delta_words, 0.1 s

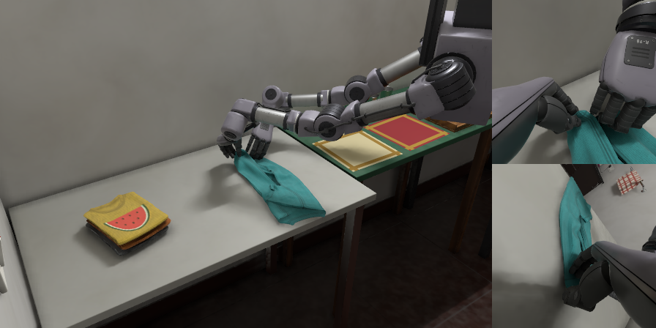R 30 882 1523, -37 93 6, -3 5 -100, 33, tips 15 23 124, 23 71 125, 5 71 125, -13 71 122, -33 72 109. L -45 853 1479, 24 95 19, 51 4 -86, 0, tips 14 -41 125, 21 -50 126, 5 -52 126, -11 -47 121, -28 -48 110. Base. Camera 1703, -1 52 85, 100 2 0

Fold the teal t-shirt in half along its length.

R right 5 down 3 away 3 tipright 1 open 1t500500500i500500500m500500500r500500500l500501500 L right 1 down 1 away 1 tipnear 1t507459477i498523489m500514493r500500500l500500500 B500500500
